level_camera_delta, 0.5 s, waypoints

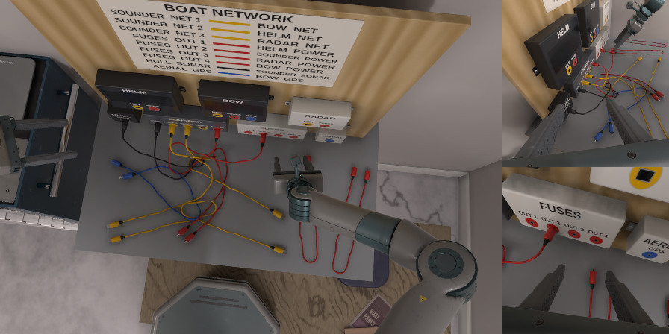R 122 1191 273, -3 81 59, 100 0 4, 74. L -459 1004 289, 76 59 28, 35 0 -94, 77. Base. Camera 1271, 0 98 21, 100 0 0

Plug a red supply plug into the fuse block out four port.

R520512502500499500502 L500501500500500500501 B500500500
